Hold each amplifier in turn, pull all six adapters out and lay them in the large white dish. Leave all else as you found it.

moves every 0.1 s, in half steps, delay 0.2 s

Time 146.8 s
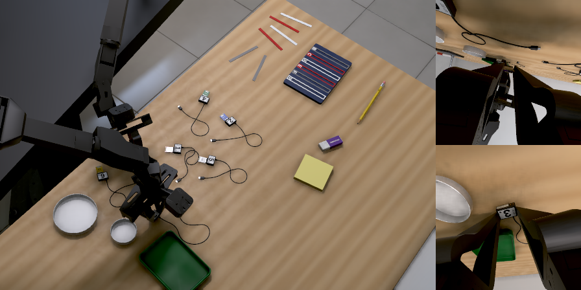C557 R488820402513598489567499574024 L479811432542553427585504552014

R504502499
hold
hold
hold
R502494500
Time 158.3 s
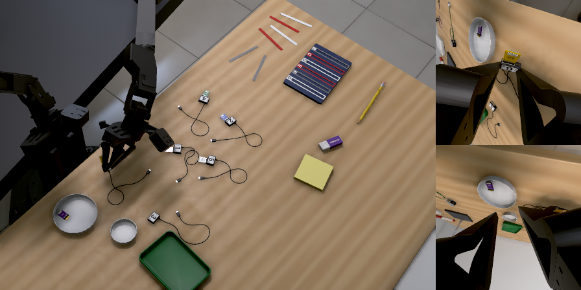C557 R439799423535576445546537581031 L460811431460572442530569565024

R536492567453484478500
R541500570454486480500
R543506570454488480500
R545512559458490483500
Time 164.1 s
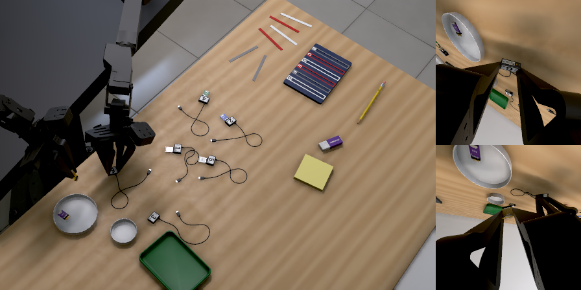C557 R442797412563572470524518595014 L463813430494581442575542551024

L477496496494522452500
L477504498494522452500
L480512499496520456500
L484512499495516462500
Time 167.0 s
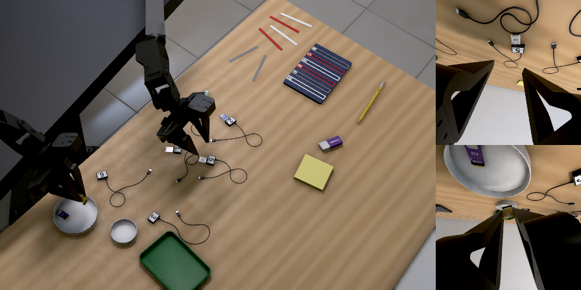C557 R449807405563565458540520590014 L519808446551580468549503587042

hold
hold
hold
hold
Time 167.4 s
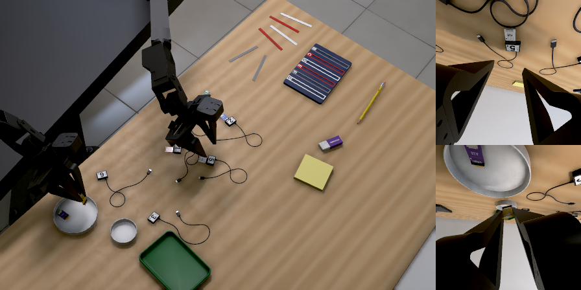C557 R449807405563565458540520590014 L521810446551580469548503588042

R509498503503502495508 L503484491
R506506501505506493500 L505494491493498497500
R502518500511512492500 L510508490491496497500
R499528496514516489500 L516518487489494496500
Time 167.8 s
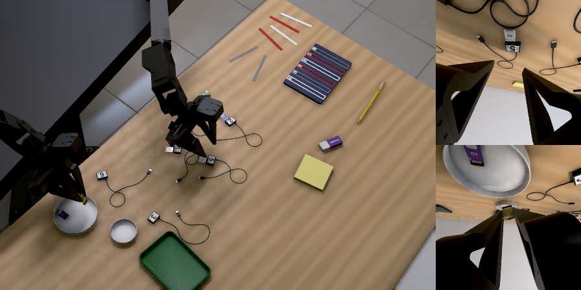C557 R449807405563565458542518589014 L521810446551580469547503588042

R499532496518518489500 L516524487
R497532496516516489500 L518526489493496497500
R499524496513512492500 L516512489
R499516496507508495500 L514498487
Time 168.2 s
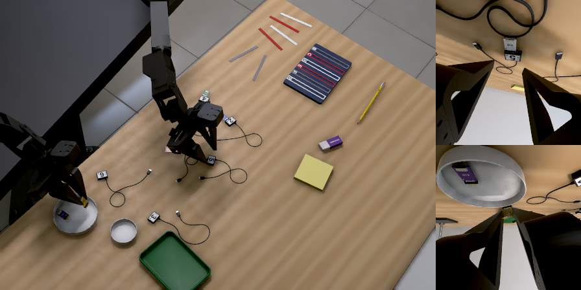C557 R449812405563565458551506586015 L522817445553579469545505589042

hold
hold
hold
hold
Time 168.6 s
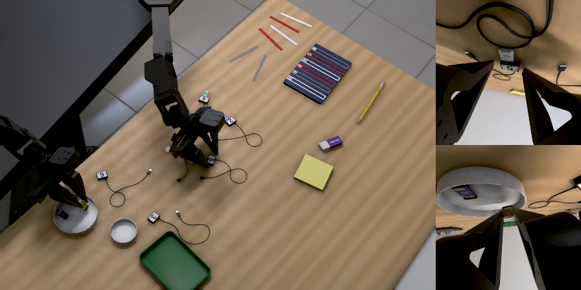C557 R449814405563566458554502584015 L523820445553579469545505589042

R501496496498500498510 L507476491493500497497
R501496496500500498507 L507476491493500497496
hold
R499498496 L505478493496500499497
hold
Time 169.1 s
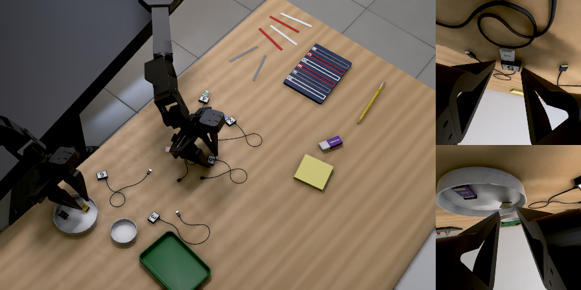C557 R449814405563566458554502584022 L523820444553579469545505589038

L505478493496500499497
hold
L505478493496498499497
hold
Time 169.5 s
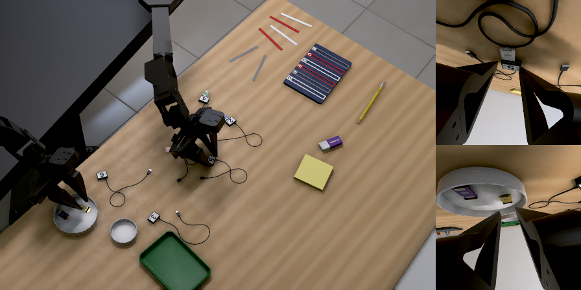C557 R448814405563566458554502584022 L523820444553579469545505589032

L503478493496500499497
hold
L503476493494500499497
hold
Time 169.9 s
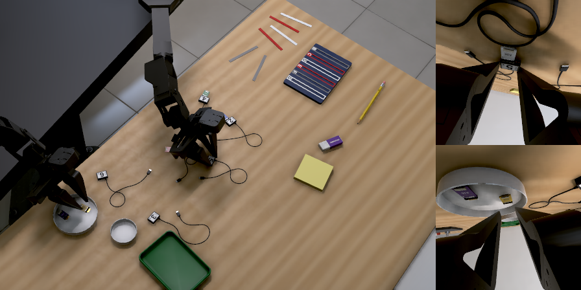C557 R448814405563566458554502584022 L523820444553579469544505589026

hold
hold
hold
R500484502500500498500 L504448489492500499490
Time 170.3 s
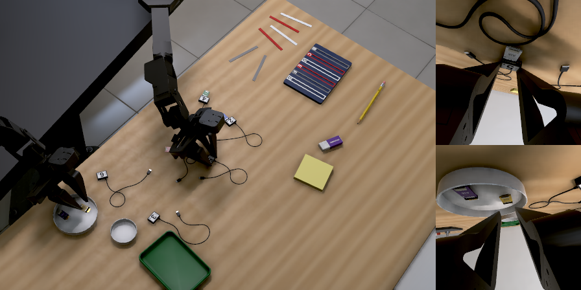C557 R448815405563566458554502584022 L523820444554578469545505589025

R499470506501500496500 L504424485488500500490
R495452509 L504412485486498502490
R494438513503498495500 L504402487485496509500
R498438514503498495500 L504402489483492517500
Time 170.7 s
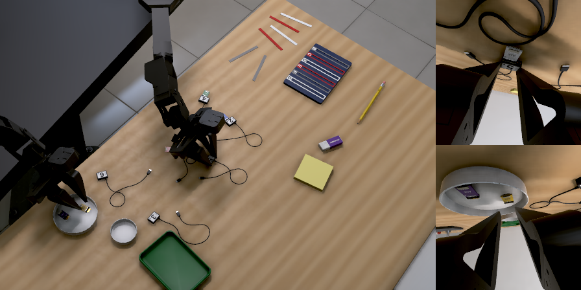C557 R448813405563566458554502584022 L523819444553579469545505589024

R511446518503498495509 L507408491478486528500
R533458529500492498500 L509416492476482537500
R562466544496484499500 L509422494475480541500
R592464561492476499500 L509428494475478543500
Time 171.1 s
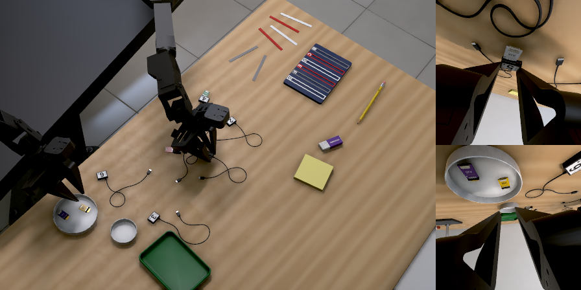C557 R448806407563566459552504585031 L522816445544584469539514591024

R610466574488470502500 L506432497477478545500
R622466580486464502500 L504436497479480544500
R628466583486462500500 L503434495479480544500
R630468585486462500500 L505428493477480543500
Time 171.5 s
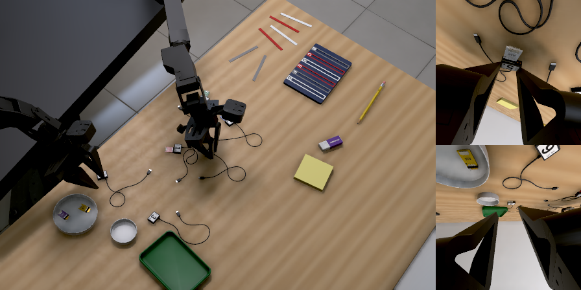C557 R462802416567565464537512592031 L522816447525591468522527594024

R631470587486464500500 L505424491475478541500
R631472589486462500500 L505422491473478541500
R630478591488462500500 L505428493475480541500
R630484591488462500500 L505432493475480543500
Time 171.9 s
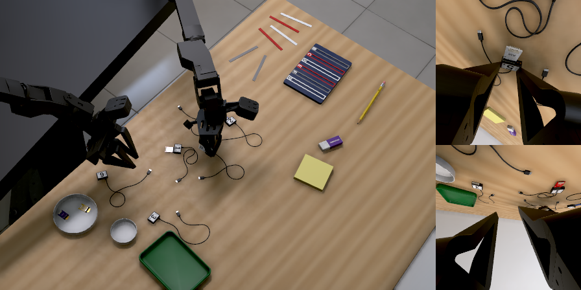C557 R482799428572564473516523596031 L522814448507593464503536593024

R629492587488464500500 L507434495477480543500
R621498574490468500500 L507434495478480538500
R608502558494474499500 L507434495479482532500
R583502536500484498500 L505434491482488523500
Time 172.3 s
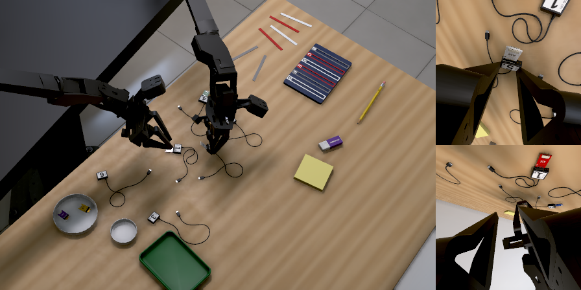C557 R501800441574564482494533594031 L522813449488590457484541590024

R562498516 L502436489484492513500
R539492505
hold
L504440489489500498500
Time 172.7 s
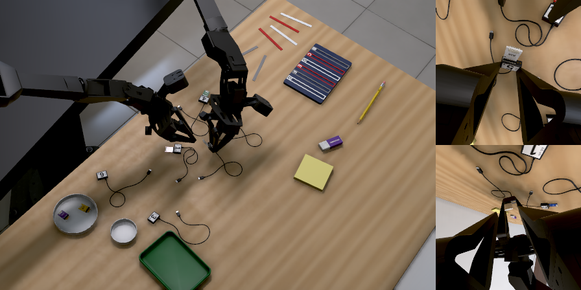C557 R511804446575565487487534593031 L523812449481586453474541587024

hold
L504440489489500498500
hold
hold
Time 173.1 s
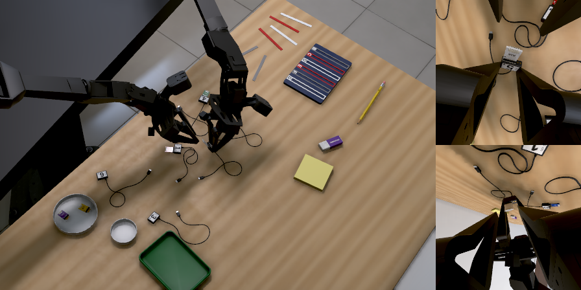C557 R512804446575565487487534593031 L522812449480586453473541587024

R516480501501500494500 L506440489
R523482502501500492500
R531488501502500489500
R536492500
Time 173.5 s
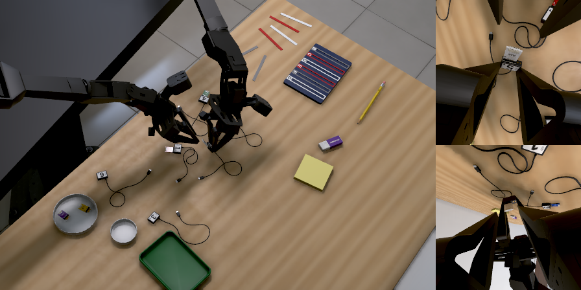C557 R512804446575565487487534593031 L522812449480586453473541587024

R538496497
R536494496
R528490497
R520484501
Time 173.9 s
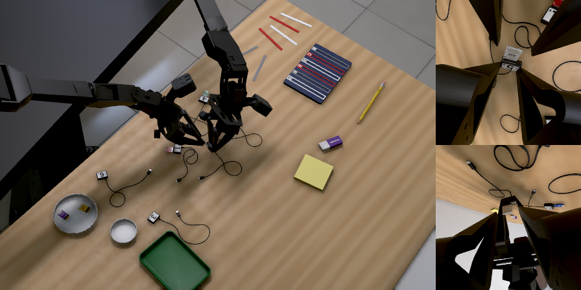C557 R517807445576564487488534593031 L522812449480586453473541587024

hold
R513478504
hold
R513478504501500496469
hold
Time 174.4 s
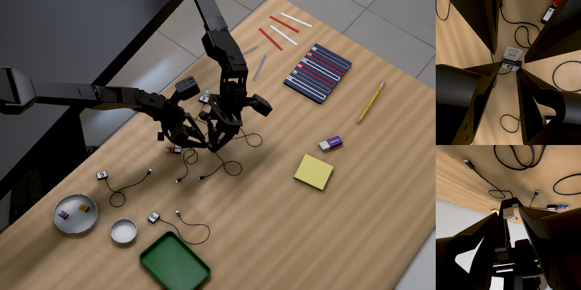C557 R518808445576563487488534593031 L522812449480586453473541587024

R511478502
hold
hold
hold
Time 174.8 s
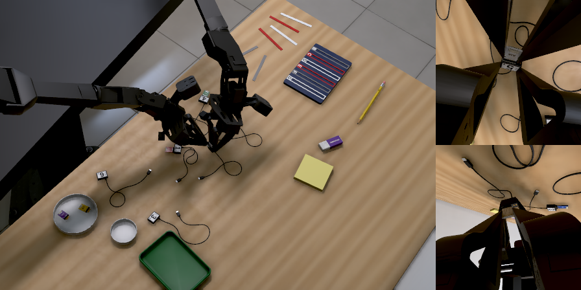C557 R518808445576563487488534593014 L522812449480586453473541587024

R508460509503498491500 L517454491491498495500
R505442517 L528464495
R502436524502496489500 L536476498493496497500
R501432528 L545486500495494497500
R500430535504494489500 L551490503
R497430541 L556494508498492498500
R496428545 L561496514498490498500
R496424549 L566494517
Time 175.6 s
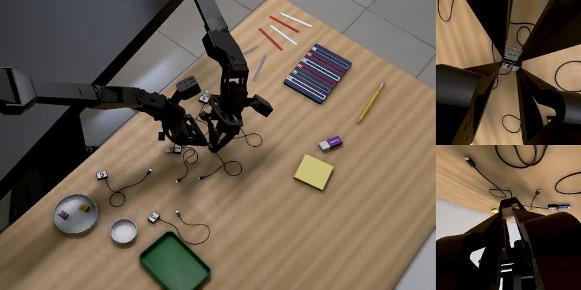C557 R518807445576564486488534593014 L522812448480586453474542587024

R497422551506490487500 L570494518497488496500
R495422554 L572494520
hold
L516488501
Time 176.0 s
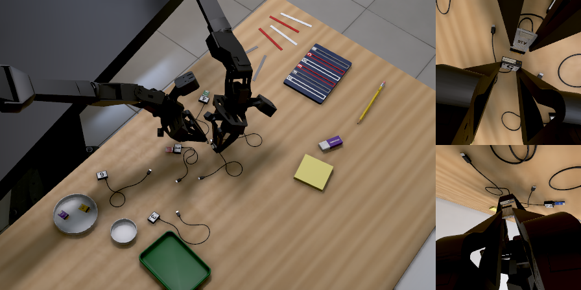C557 R516804451577563490485534593014 L531813451483586452469542586024

hold
hold
hold
L499484494497500496500
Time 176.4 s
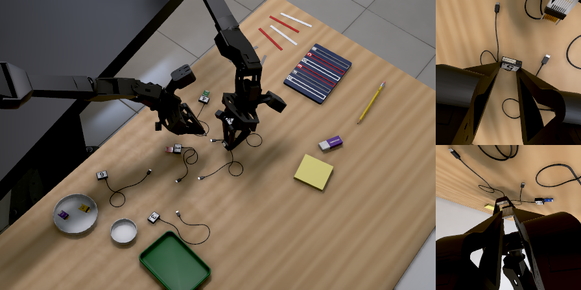C557 R516804452577563490485534593014 L532814451483586452469542585024

R504448497505498495500 L501476492497502492500
R499452492506496501500 L502468487498504486500
R487454484512492510500 L497462482500508476500
R475454476517490517500 L492460479502512465500
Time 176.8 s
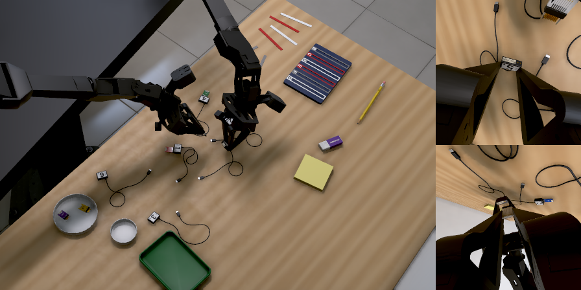C557 R515805451575565492482533592014 L532814451486587453471542586024

R466454469524490520500 L484474480507516460500
R462454468528490520500 L481486483511518456500
R460456470531488515500 L481490485513518455500
R461456474533488513500 L483492487514518453500
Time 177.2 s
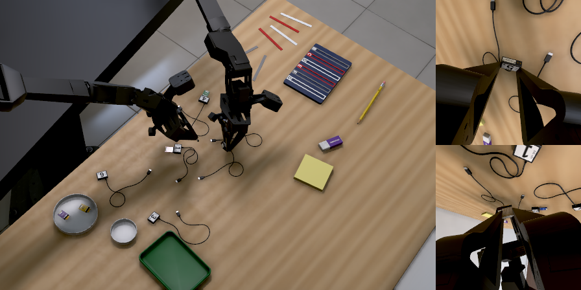C557 R509806447566575501471524593014 L531813450498591458485541590024

R463456476536488506500 L485488486512516453500
R465454476537490502500 L487484486512516453500
R467454475536494496500 L487482486512516453500
R469454475535496494500 L489482486512518453500
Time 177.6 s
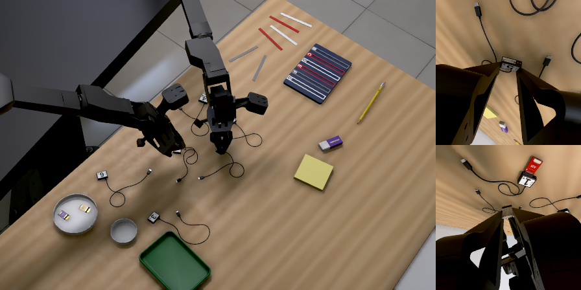C557 R502806443557580518459508591014 L528815449517593466502534594024

R471454475533498490500 L489482484512518451500
R473454474530500489500 L489480484510518452500
R475454472530502485500 L489480484510518452500
R473456472529504483500 L489478484510518454500
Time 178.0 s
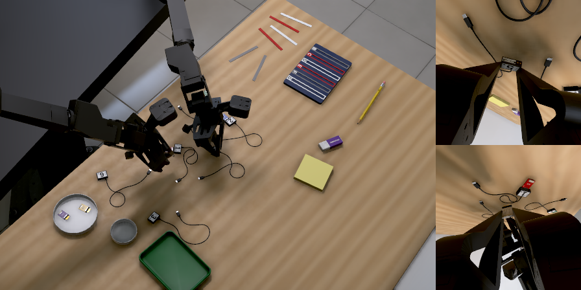C557 R495806439556576533454495589014 L526816448537589472519523596024

R468458465525506481500 L491484485511516458500
R460456458523510482500 L494488487508512464500
R443454443516512485500 L498494486504508475500
R425452428510512486500 L500498488500506486518
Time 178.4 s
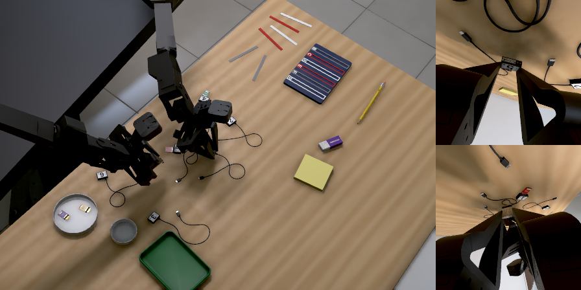C557 R489805434561568542453488588014 L523817447554580474531509594024

R410452414506512489500 L502496489
R403456407503510491500
R400466404501510492500 L503484491495500497500
R398476404499508492500 L503478491
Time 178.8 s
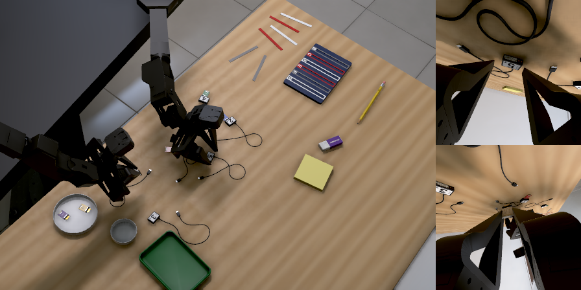C557 R475802421565564540457487589014 L523820447557578474534506594042

R398488406497508492500 L501456492493500497500
R403498409 L499430492491500497500
R418512425499506496500 L483408497492500501500
R437522444 L464388502493500507500
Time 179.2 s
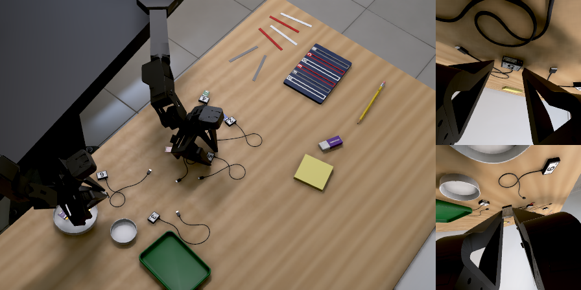C557 R457802404568564536461490591014 L523820447558578475534505594042

R462516468500504498500 L431372502495498515500
R481508485 L401376503498498523500
L379398503501498528500
L376418501501500530500
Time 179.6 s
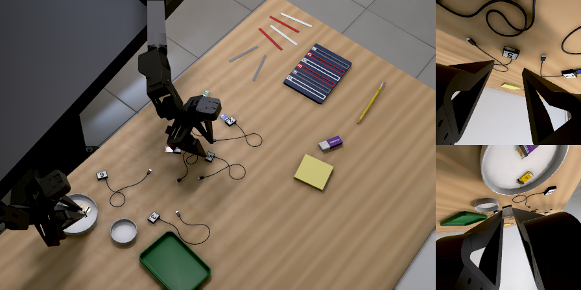C557 R450805399569564535462491592014 L514810450551584479531504595042

L401456503502498524500
L438492503503498518500
R500498500 L472504503
L492508501501498504500
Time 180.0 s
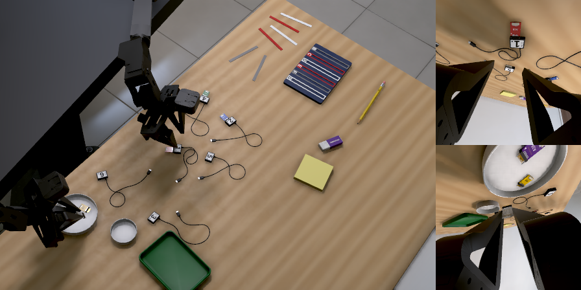C557 R450806399569564535463491592014 L498808452540590484531504595042

L500496500
hold
hold
hold
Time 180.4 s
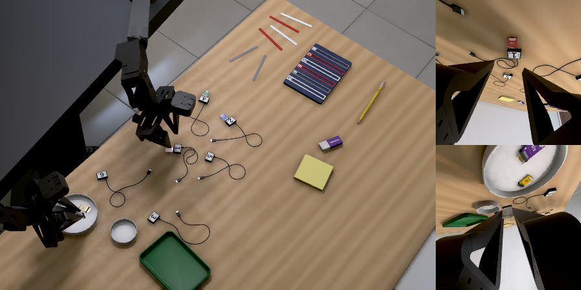C557 R450806399569564534463491592014 L498810452539591485530503595042

hold
R500502500502500498508 L507476493494498499500
R500506502 L513472492492498499500
R500518502 L519498495494496501500
R498526502 L524528500496496501500
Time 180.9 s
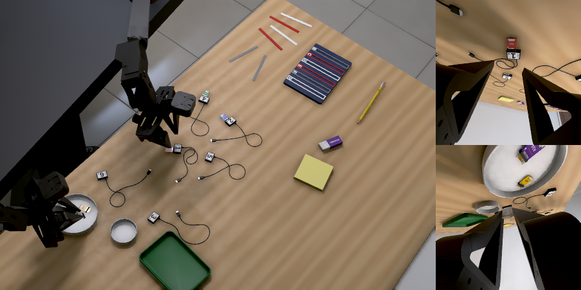C557 R450806399569564535462491592014 L498810452539591485530503595042

R498534502500500500500 L527542503498496500500
R498534502 L523544502
R498526502 L516528499
R501516504 L510514498
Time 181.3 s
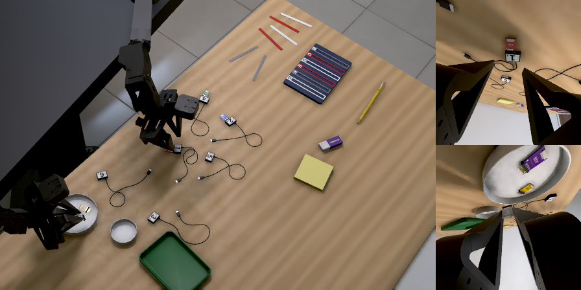C557 R450811399569564534462492592015 L501817453538591486528503596042

R501506504 L506502497
hold
hold
hold
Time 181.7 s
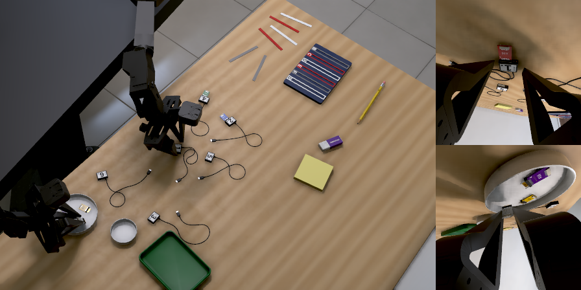C557 R450813399569564534462491592015 L501820453538591486528503596042

R501498504502498498510 L505488495498498498497
R501498504502498498507
L505488495498498498497
hold
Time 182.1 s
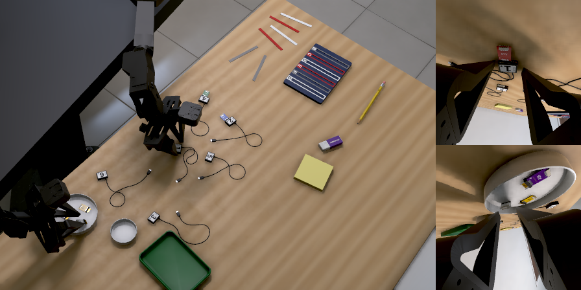C557 R450814399569564535462491592022 L502820453539591486528502596038

L505488493496500499497
hold
L505488493496500499497
hold
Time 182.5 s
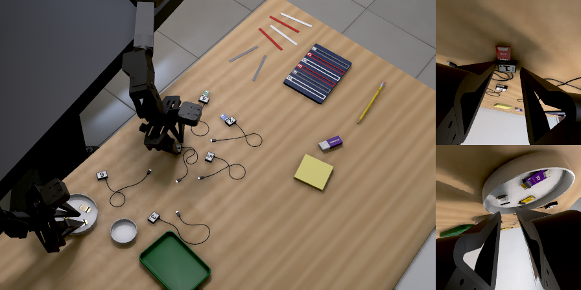C557 R450814399569563535462491592022 L502820453539591487528502596035

L505488493496500501497
hold
L505488493496500501497
hold
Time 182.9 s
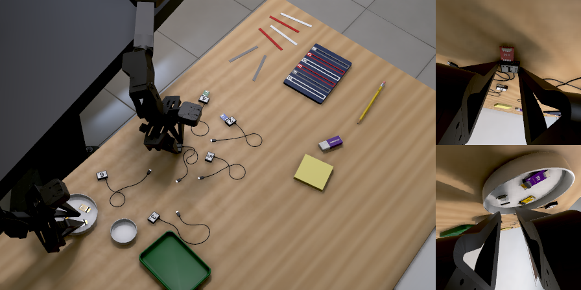C557 R450814399569563535462491592022 L502820453539591487528502596028

L505488493494498499497
hold
L505488493494498499497
hold
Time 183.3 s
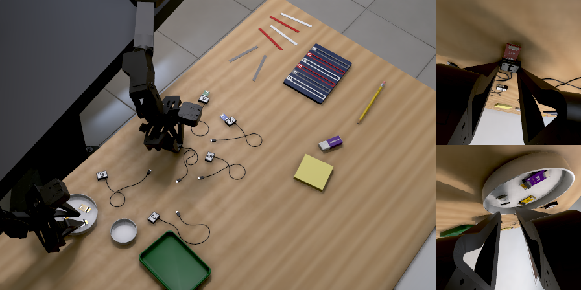C557 R450814399569563535462491592022 L502820453539591486529502596025

hold
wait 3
R500484498500500498500 L505458491492498501490
R499470496 L504430485488500500490
R495452495 L505416483487498504490
